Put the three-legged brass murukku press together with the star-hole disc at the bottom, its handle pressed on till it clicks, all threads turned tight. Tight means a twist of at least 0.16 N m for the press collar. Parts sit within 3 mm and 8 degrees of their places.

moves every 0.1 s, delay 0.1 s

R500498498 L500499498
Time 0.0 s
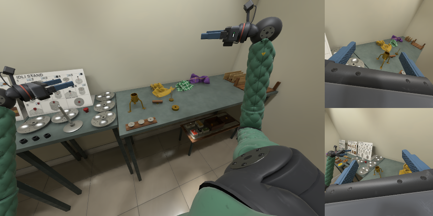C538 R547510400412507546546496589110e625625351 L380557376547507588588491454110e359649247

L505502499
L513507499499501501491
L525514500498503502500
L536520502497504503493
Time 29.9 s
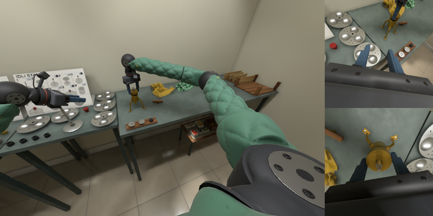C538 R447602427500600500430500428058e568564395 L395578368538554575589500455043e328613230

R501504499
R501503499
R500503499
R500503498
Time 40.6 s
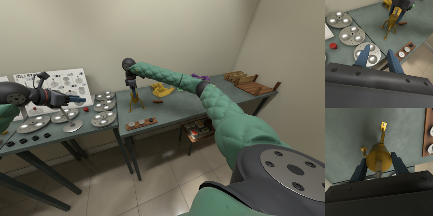C538 R447607427500600500518500402058e566578394 L395578368538554575589500455043e328613230

hold
R500498498500500500511
hold
hold
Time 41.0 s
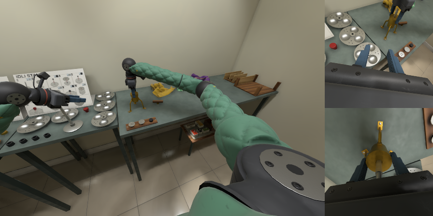C538 R447607427500600500514500401068e566578394 L395578368538554575589500455043e328613230

hold
hold
R501499499500486500500
R500499499500464500500
R500498499500449500500
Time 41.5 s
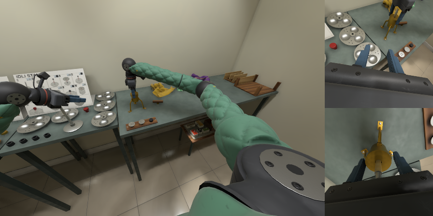C538 R447607427500600500528500404068e566577394 L395578368538554575589500455043e328613230

R500498499500445500500
R501499499500446500500
R501499499500444500500e497494501
R501498499500445500500
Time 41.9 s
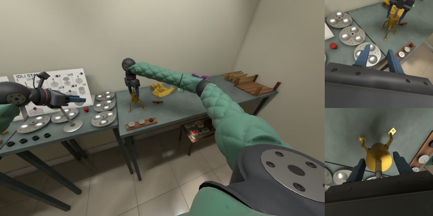C538 R447607427500600500589500455069e567575394 L395578368538554575589500455043e328613230

R500497499501446500500
R500498499500445500500
R500498499500444500500
R500499499500446500500
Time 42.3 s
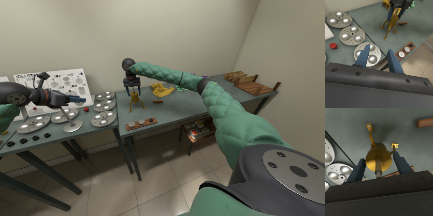C538 R447607427501600500590499543069e567573395 L395578368538554575589500455043e328613230

R500498499500445500500
R500498499500445500500
R500498498500445500500
R501498498500445500500
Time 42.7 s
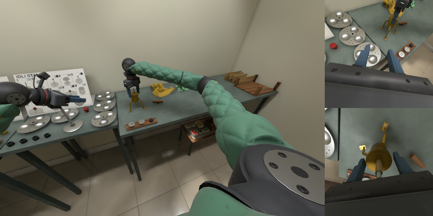C538 R446607427500600501540499592069e568571395 L395578368538554575589500455043e328613230

R501498499500445500500
R500499499500444500500
R500499499500445500500
R500498499500444500500
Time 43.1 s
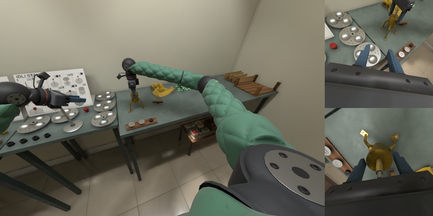C538 R446607427500600501461499592069e568570395 L395578368538554575589500455043e328613230

R501498499500445500500
R501498499500445499500
R500498499500445499500e494496501
R500498499500460500500
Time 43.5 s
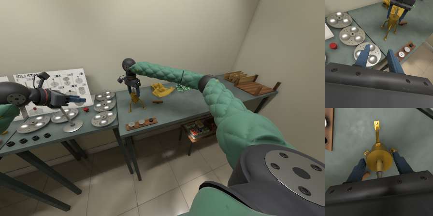C538 R447607427500600501406500534069e568568395 L395578368538554575589500455043e328613230

R501498499500482500500
hold
R500499499500500500482
hold
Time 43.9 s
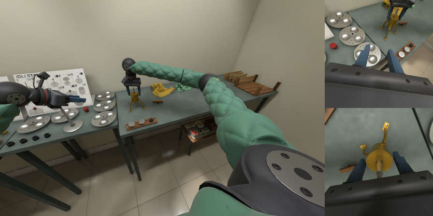C538 R447607427500600501400500508068e568567395 L395578368538554575589500455043e328613230

hold
hold
hold
R501498499500514500500
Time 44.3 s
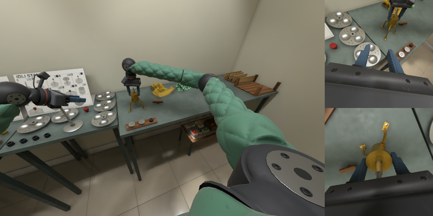C538 R447607427500600501400500508058e568567395 L395578368538554575589500455043e328613230

R501498499500536500490
R501498499500550500500
R501498499500554500500
R501498499500554500500
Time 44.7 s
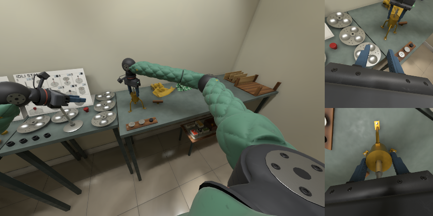C538 R447607427500600500425500566058e568569395 L395578368538554575589500455043e328613230

R501498499500556501500
R501498499500556501500
R501498499500556500500
R501498498501555500500e492502501
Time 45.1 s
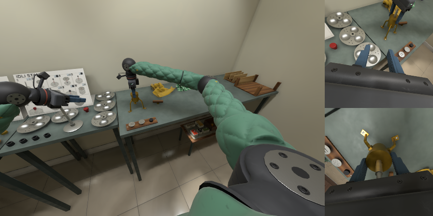C538 R447607427500600500497500600058e568571394 L395578368538554575589500455043e328613230

R501498498501556500500
R501498498500554500500
R501498498500555500500
R501499498500555500500
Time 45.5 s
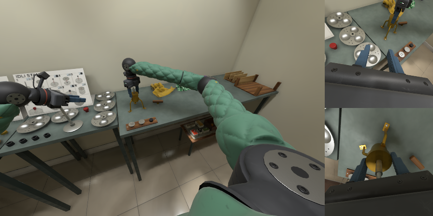C538 R447607427500600500572500570058e568572394 L395578368538554575589500455043e328613230

R501499498500554500500
R501499498500555500500
R501499498500555500500
R501499498500556500500
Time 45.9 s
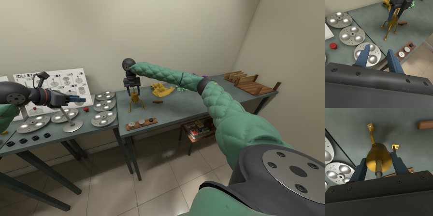C538 R447607427500600500600500496058e567574394 L395578368538554575589500455043e328613230

R501499498500555500500
R501499498500554500500
R501499498500556500500e493505500
R501499498500555500500
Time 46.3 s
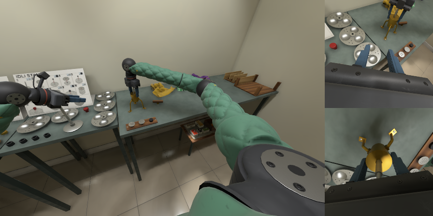C538 R447608427500600500565500424058e567576394 L395578368538554575589500455043e328613230

R500499498500554500500
R500499498500540500500
R500499498500519500500
hold
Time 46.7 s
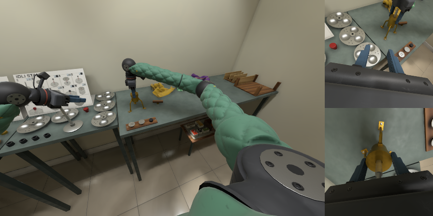C538 R447608427500600500514500401058e566578394 L395578368538554575589500455043e328613230

hold
R501498498500500500510
hold
hold
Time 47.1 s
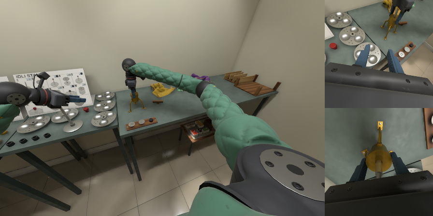C538 R447608427501600500514500401062e566578394 L395578368538554575589500455043e328613230

hold
R500499499500494500500
R500499500500475500500
R500499500500455500500
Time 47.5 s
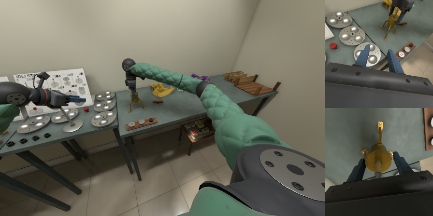C538 R447608427501600500529500404068e566577394 L395578368538554575589500455043e328613230

R500498499500447500500
R500498498500445500500
R501498498500445500500
R501498499500445500500
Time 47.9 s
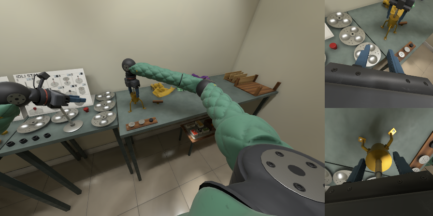C538 R447608427500600500589500455068e567575394 L395578368538554575589500455043e328613230

R500498499500446500500
R500498499500445500500
R500499499500446500500
R500499499500446500500
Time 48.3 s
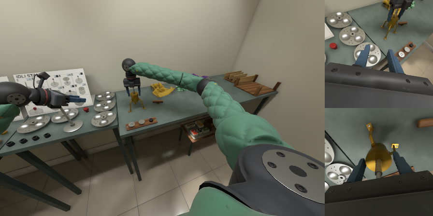C538 R447608427500600500594500533068e567574394 L395578368538554575589500455043e328613230

R500498499500444500500
R501498499500444500500
R501498499500445500500e496495501
R500498499500446500500
